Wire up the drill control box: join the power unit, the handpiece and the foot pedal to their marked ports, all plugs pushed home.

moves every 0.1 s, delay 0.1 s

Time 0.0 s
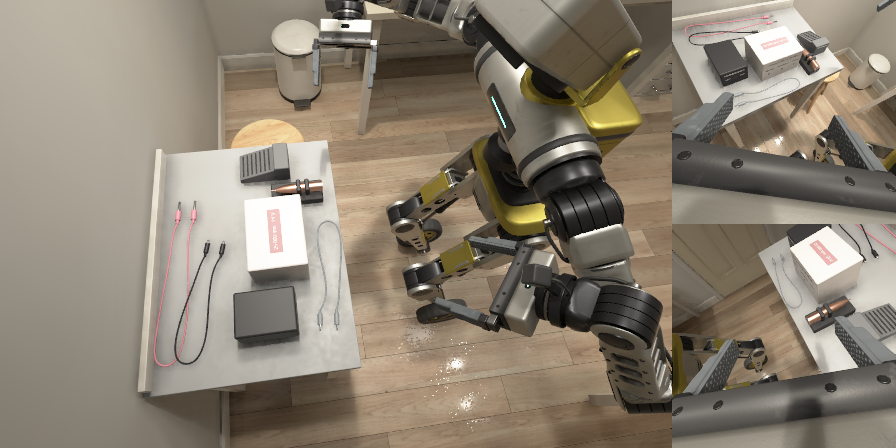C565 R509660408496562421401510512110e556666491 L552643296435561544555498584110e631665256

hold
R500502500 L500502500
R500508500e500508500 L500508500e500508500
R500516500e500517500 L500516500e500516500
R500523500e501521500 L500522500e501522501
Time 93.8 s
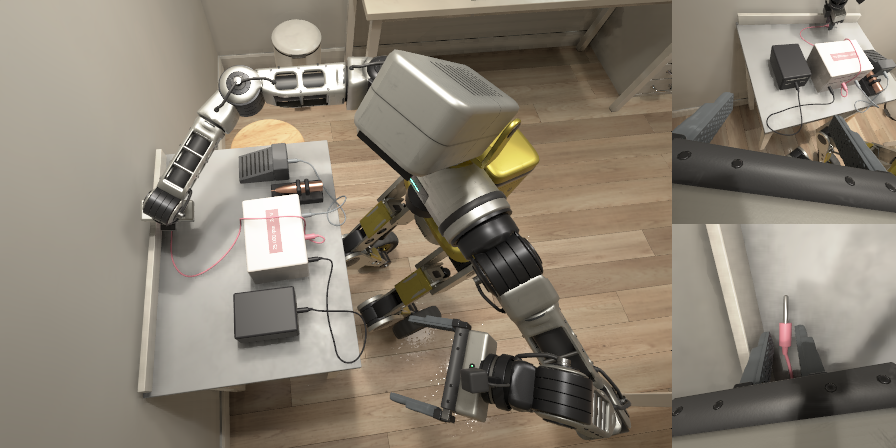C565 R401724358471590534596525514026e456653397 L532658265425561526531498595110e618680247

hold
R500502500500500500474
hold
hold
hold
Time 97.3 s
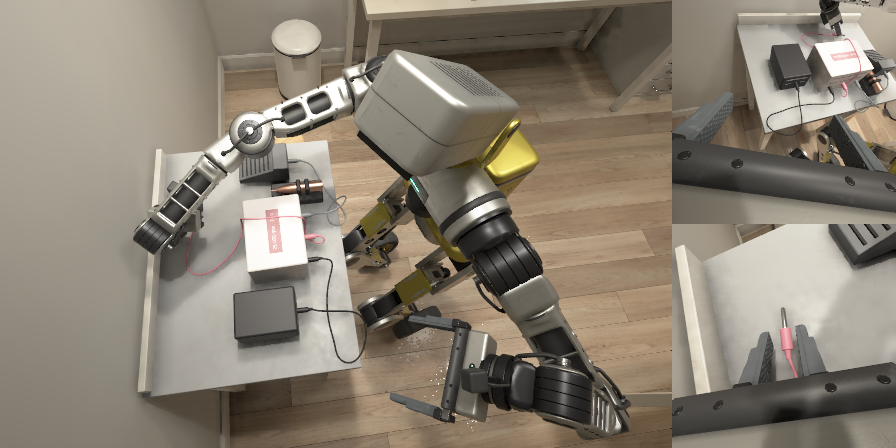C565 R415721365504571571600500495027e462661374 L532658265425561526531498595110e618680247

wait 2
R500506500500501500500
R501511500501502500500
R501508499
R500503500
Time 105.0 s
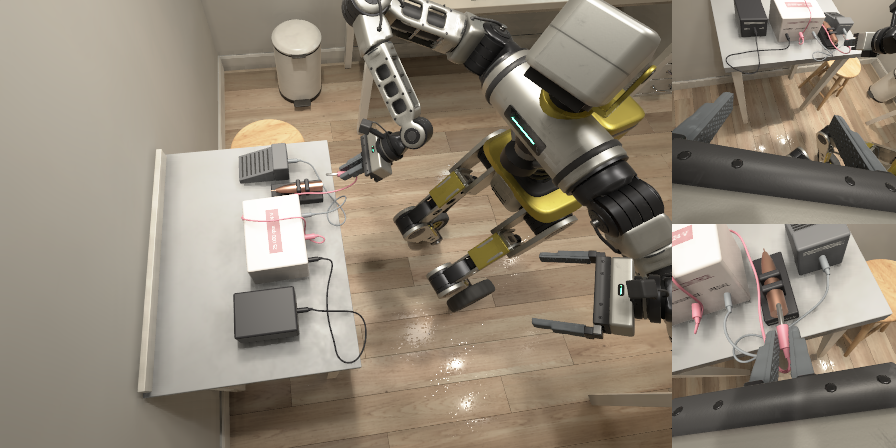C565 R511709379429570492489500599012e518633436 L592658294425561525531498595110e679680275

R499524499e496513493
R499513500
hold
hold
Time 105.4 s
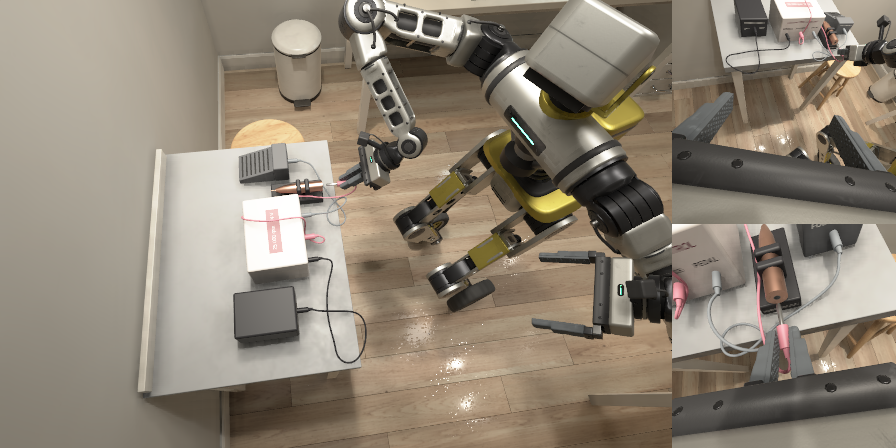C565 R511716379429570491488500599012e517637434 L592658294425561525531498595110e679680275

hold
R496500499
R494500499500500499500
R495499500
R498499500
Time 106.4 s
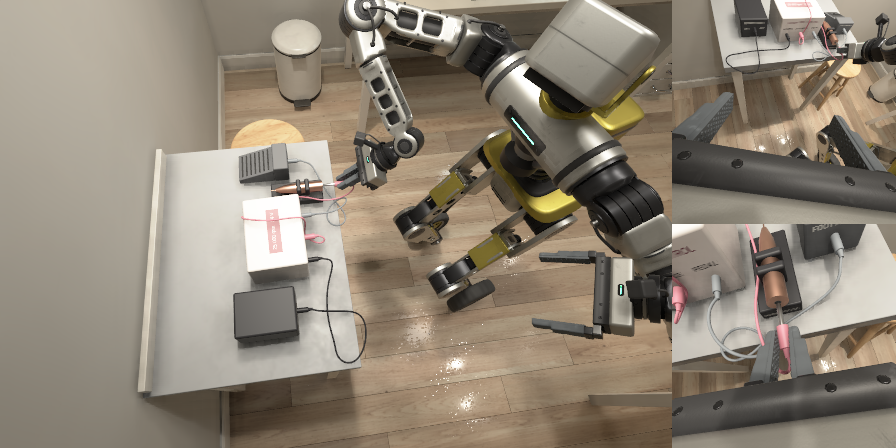C565 R508716379430570491488500599012e517636435 L592658294425561525531498595110e679680275

R496500500
hold
hold
R500500500500500500500
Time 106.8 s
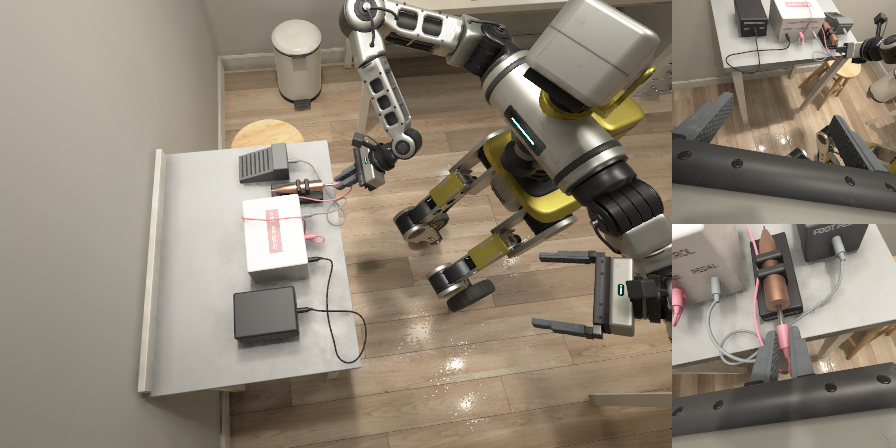C565 R507716379429570492488499599012e517636435 L592658294425561525531498595110e679680275

hold
R499500500
R494500499
R490501499
R488501499
R487502499e500505506
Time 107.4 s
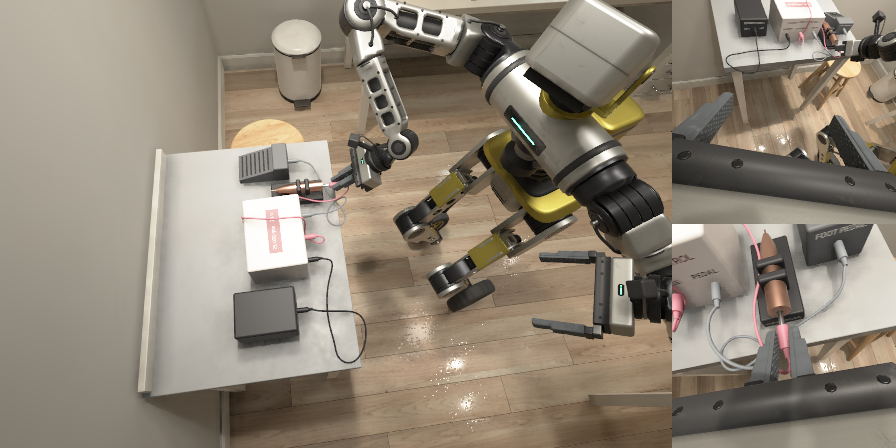C565 R504716378430570491487499599012e518636437 L592658294425561525531498595110e679680275

R485502499e499508509
R485503499e499508508
R486503499
hold
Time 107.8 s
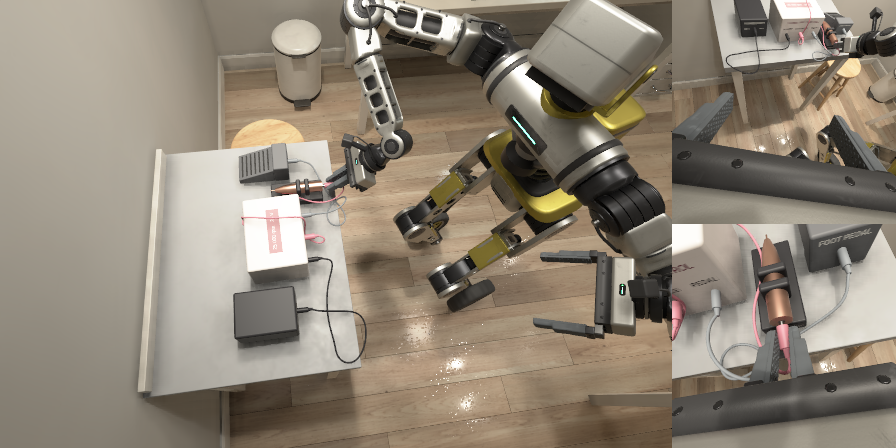C565 R501716378430571491487499599012e517639439 L593658294425561525531498595110e679680275

hold
hold
R491503499
R489502499
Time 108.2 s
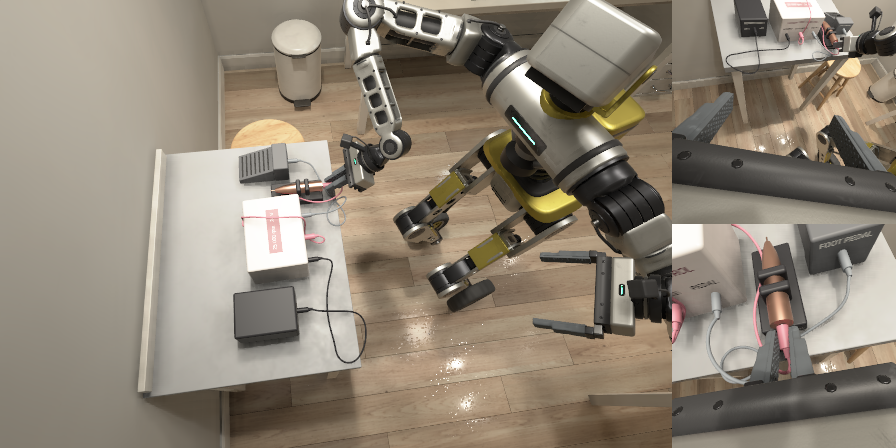C565 R501716378430571491487499599012e517639439 L593658294425561525531498595110e679680275

hold
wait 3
R495501500
R499500500499500501515
hold
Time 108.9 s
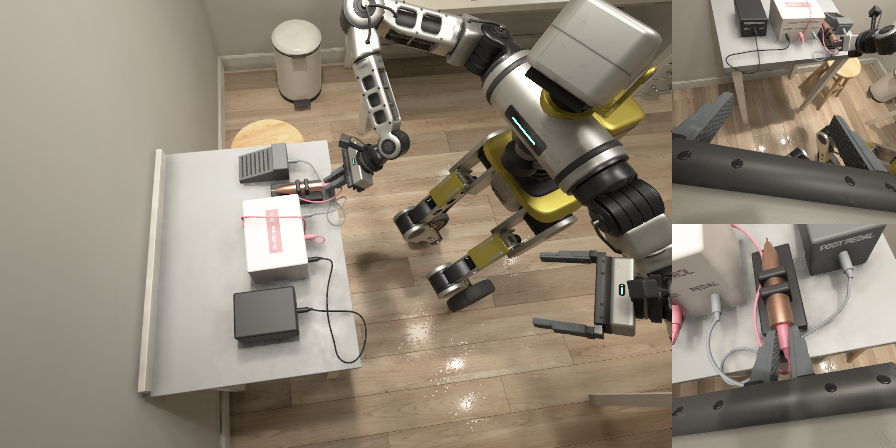C565 R500716378430571491487499599012e517639440 L592658294425561525531498595110e679680275

R500500500500500501500
hold
R501499500
R504489500
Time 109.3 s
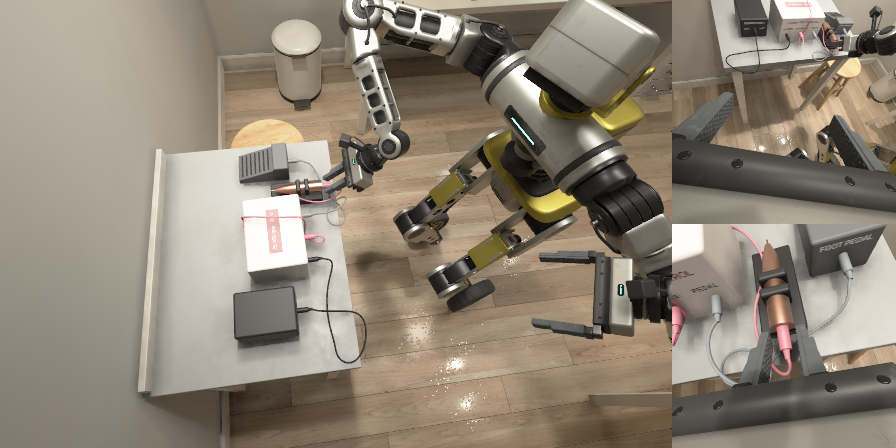C565 R500716378430570491487500599027e517639440 L592658294425561525531498595110e679680275

R507478500
R507477500
R505482501
R503490501
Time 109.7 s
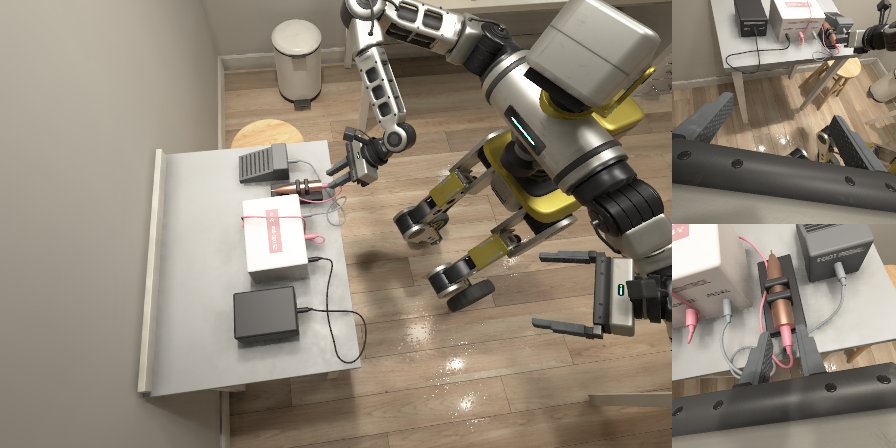C565 R503708378429570491487500599027e519634442 L592658294425561525531498595110e679680275

R501496500
hold
hold
R505488501e503490501
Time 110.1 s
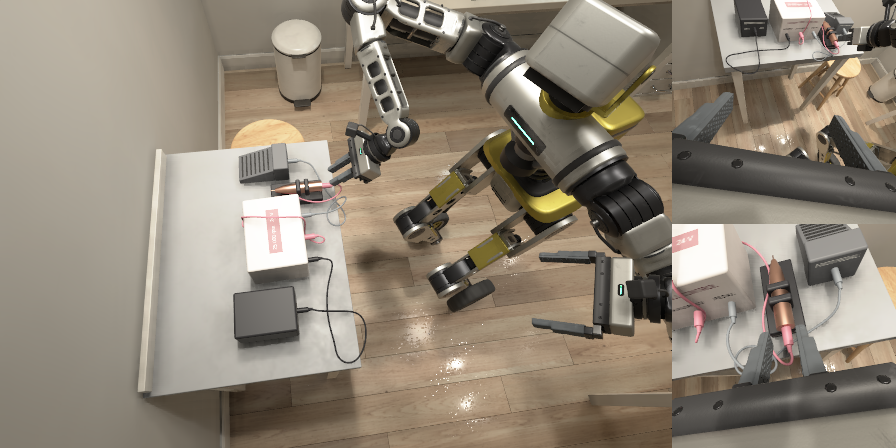C565 R503706378430570491487500599027e519634442 L592658294425561525531498595110e679680275

R510474501e506482504
R514464501e509478505
R514462502e510478507
R511469502
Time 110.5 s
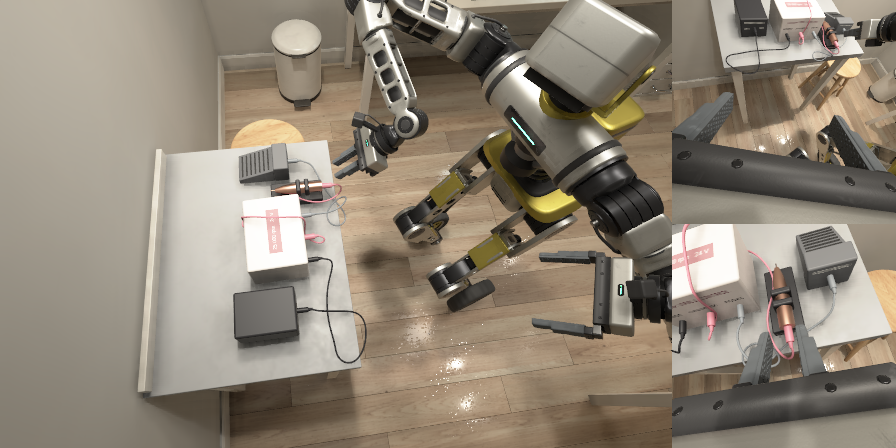C565 R508694379429570491487500599027e522625445 L592658294425561525531498595110e679680275

R508479501
R504489500
hold
hold
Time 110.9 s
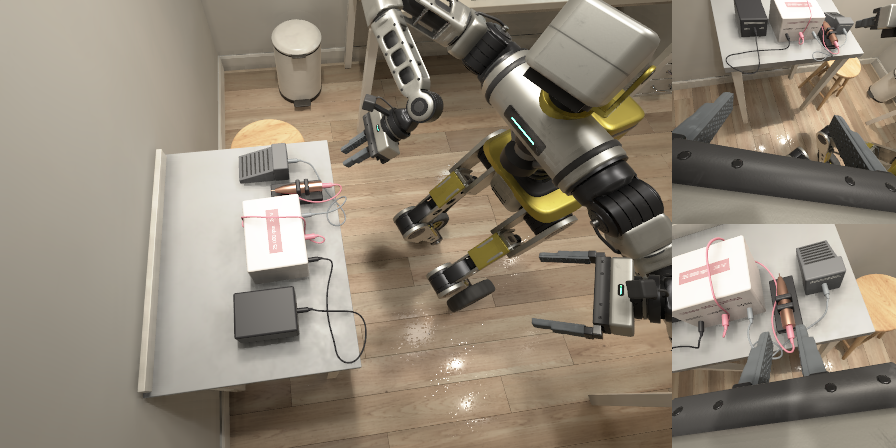C565 R511686379430570491487500599027e524622446 L592658294425561525531498595110e679680275

hold
hold
hold
hold
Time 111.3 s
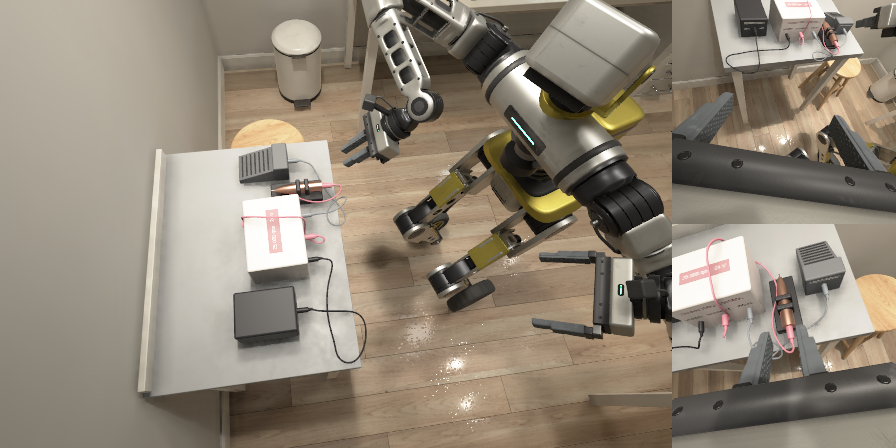C565 R511686379430570491487500599027e524622446 L592658294425561525531498595110e679680275

hold
hold
hold
hold
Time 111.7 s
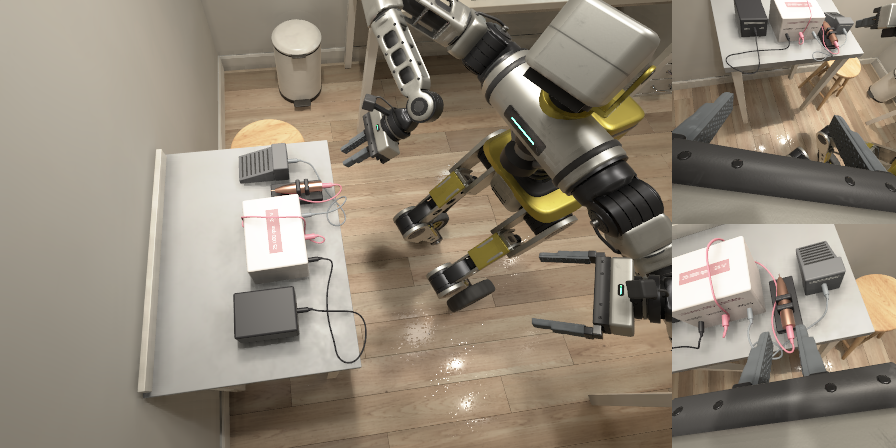C565 R511686379430570491487500599027e524622446 L592658294425561525531498595110e679680275

done
